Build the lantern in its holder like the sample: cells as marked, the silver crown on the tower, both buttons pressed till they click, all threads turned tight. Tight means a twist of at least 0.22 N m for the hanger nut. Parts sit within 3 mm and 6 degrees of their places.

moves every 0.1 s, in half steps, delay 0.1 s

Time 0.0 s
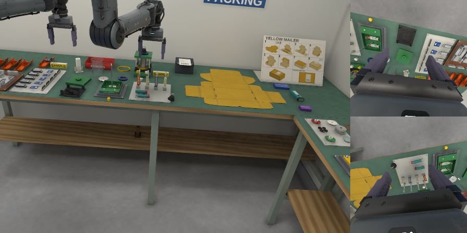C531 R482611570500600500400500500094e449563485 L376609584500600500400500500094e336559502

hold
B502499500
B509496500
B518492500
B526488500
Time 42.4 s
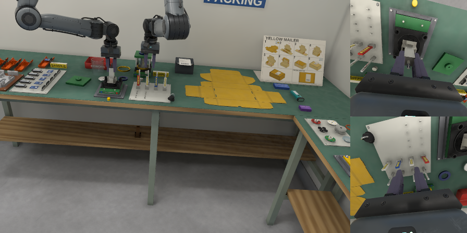C531 R477639611500600500400500500030e506564529 L428648604500600500400500500023e351574560

L500512500
hold
hold
R480506498 L499502498500500500511
R461514497
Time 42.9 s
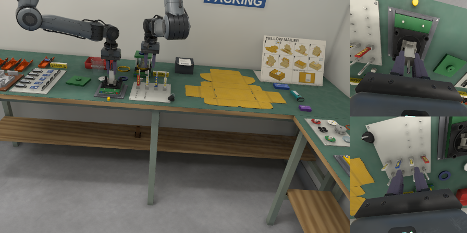C531 R477639611500600500400500500030e508564530 L428650604500600500400500500023e351574560

R448524495
R441532493
R452528494
R469520495 L501494502
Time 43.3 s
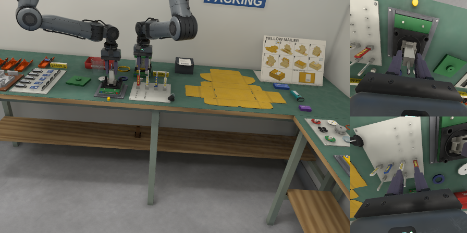C531 R465645610500600500400500500030e515566539 L428650604500600500400500500034e351574560

R484512496 L500468500
L496438501
L482420510500506500500
L462418520500514500500
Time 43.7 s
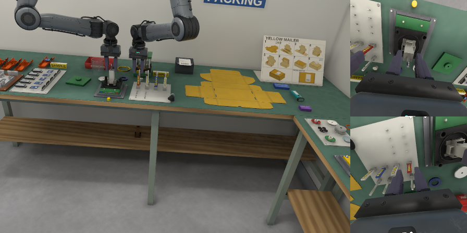C531 R462647610500600500400500500030e515567541 L427640604500600500400500501034e347573561

L433450533500518500500
L409488544499520502500
L401508551501522502500
L401514553500522500500
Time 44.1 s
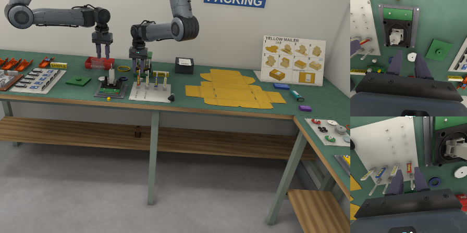C531 R462647610500600500400500500030e515567541 L411632612500600500401500515034e345570549

L399516552500522500500
L396516550501522502500
L396516550501522502500
L397516552501524502500
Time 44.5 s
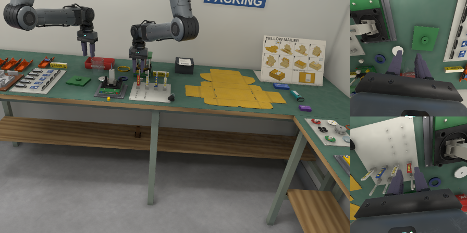C531 R462647610500600500400500500030e515567541 L388635624500600500405500531034e358570540

L400516549501522502500
L404514548502520499500
L426514537500516500500
L451514525501512502500
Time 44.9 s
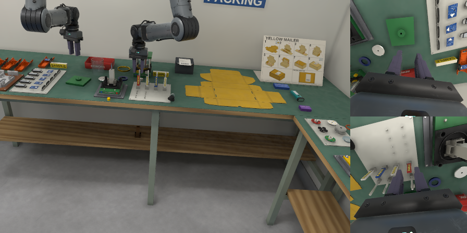C531 R462647610500600500400500500030e515567541 L367638634501600500411501546034e370572546

L474508512
L492502502
L500502500500500500500
hold
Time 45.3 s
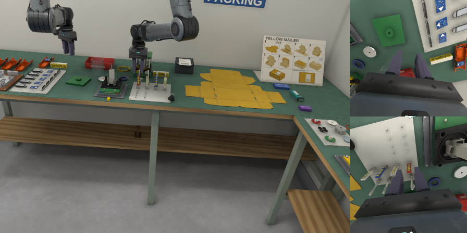C531 R462647610500600500400500500030e515567541 L362640636500600500413500550034e370573547

hold
R499524498
R499548498
R500552500
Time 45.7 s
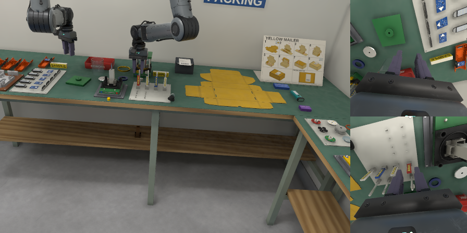C531 R462651609500600500400500500030e515568542 L362640636500600500413500550034e370573547

R500542500
R500524500
R500506500500500500470
hold
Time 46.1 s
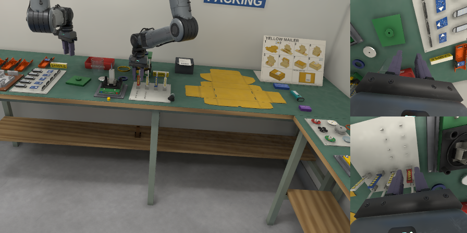C531 R462659609500600500400500500030e515569544 L362640636500600500413500550034e370573547

R500500500
hold
hold
hold
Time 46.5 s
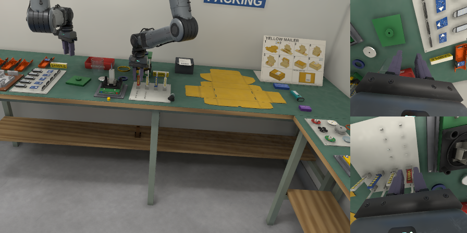C531 R462658609500600500400500500014e515569544 L362640636500600500413500550034e370573547

hold
hold
R500494500
R500470500500496500500
